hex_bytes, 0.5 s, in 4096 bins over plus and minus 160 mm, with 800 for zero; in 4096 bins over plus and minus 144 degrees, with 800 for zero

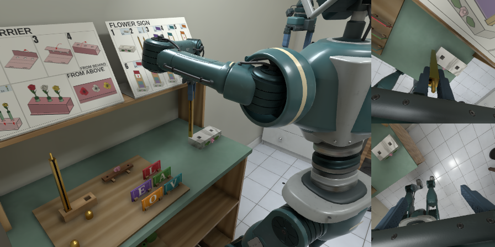R 447 174 980, 0 100 0, 89 0 45, 110. L 29 372 951, -1 100 0, 37 0 93, 16. Base. Camera 639, 0 47 88, 100 -1 0

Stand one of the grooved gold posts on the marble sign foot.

8008008008008008000005D8D688048028008DFFFE800800800
